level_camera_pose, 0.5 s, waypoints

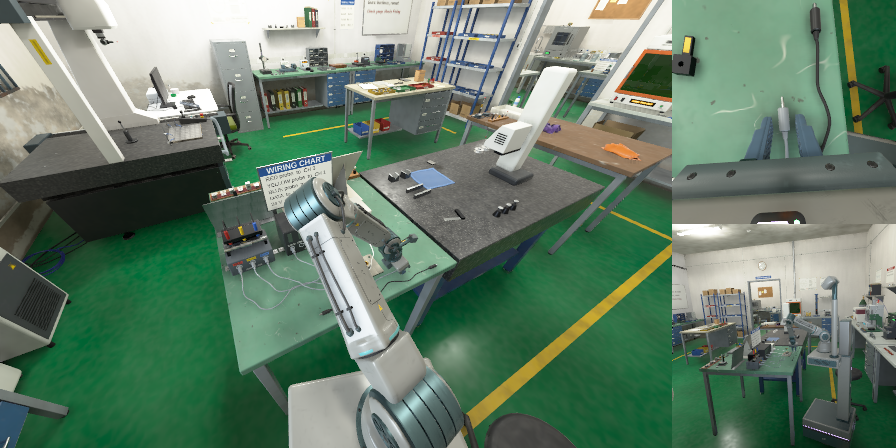R 250 733 558, 40 90 19, 45 -1 -90, 27. Base. Head -10 42. Camera 749, 0 67 74, 100 0 0
R563683389540590519545499410027 B500500500 E500500

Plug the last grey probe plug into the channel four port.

R563684390540590519545499411000
